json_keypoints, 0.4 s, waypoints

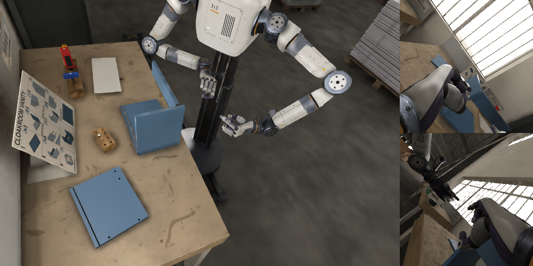R 296 83 1093, 77 33 -54, 36 47 80, 42, tips 16 15 109, 15 101 125, 6 43 74, -10 40 66, -21 39 59. L 410 212 1136, 3 -100 6, -100 -3 1, 0, tips 21 -44 80, 18 -48 125, 6 -44 75, -10 -40 66, -23 -39 60. Base. Camera 1152 382 1888, -61 -21 -76, -50 85 16
{"right": {"points": [203.4, 43.2, 1157.9, 284.8, 68.3, 1067.8, 307.2, 97.9, 1118.0], "thumb": [16.0, 14.6, 108.8], "index": [15.3, 100.9, 125.3], "middle": [6.1, 43.3, 74.4], "ring": [-10.3, 40.0, 66.0], "little": [-21.1, 39.2, 59.4]}, "left": {"points": [405.6, 331.6, 1128.7, 399.8, 211.5, 1136.3, 419.8, 212.2, 1136.1], "thumb": [21.1, -44.0, 80.2], "index": [17.6, -47.8, 124.5], "middle": [5.7, -43.9, 74.8], "ring": [-9.7, -40.4, 66.2], "little": [-22.5, -38.5, 59.7]}, "base": [0.0, 0.0, 0.000]}

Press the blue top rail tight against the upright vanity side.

{"right": {"points": [202.8, 17.5, 1149.0, 255.1, 47.3, 1041.7, 280.9, 79.8, 1077.2], "thumb": [16.5, 23.1, 106.1], "index": [15.3, 102.0, 125.2], "middle": [6.2, 43.3, 74.3], "ring": [-10.3, 39.9, 66.3], "little": [-20.8, 39.3, 59.4]}, "left": {"points": [482.7, 245.1, 1100.8, 452.2, 128.9, 1107.8, 471.9, 125.4, 1107.7], "thumb": [21.1, -44.1, 80.2], "index": [17.2, -47.1, 124.2], "middle": [5.7, -43.9, 74.7], "ring": [-9.7, -40.0, 66.2], "little": [-22.5, -38.5, 59.6]}}
